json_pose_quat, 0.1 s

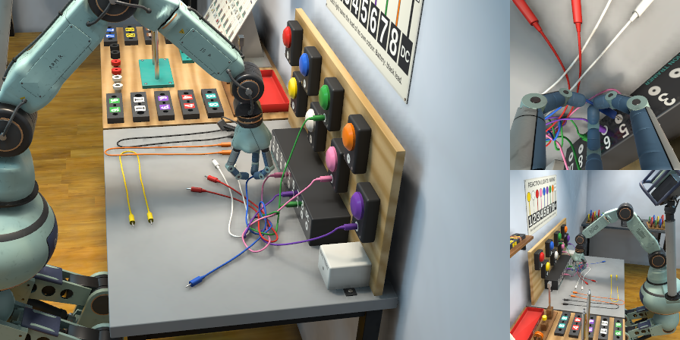R 520 -13 57, 12 3 -99, 97 19 12, 10, tips 0 -23 133, 8 1 136, -8 2 136. Base. Camera 202 -1495 988, 18 84 -52, 98 -19 4
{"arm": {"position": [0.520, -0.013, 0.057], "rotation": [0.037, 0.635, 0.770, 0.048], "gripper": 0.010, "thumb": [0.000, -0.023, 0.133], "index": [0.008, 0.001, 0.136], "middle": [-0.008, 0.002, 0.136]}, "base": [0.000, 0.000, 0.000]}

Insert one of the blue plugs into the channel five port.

{"arm": {"position": [0.540, -0.018, 0.040], "rotation": [0.044, 0.696, 0.715, 0.049], "gripper": 0.000, "index": [-0.004, 0.001, 0.129], "middle": [0.004, -0.001, 0.129]}, "base": [0.000, 0.000, 0.001]}
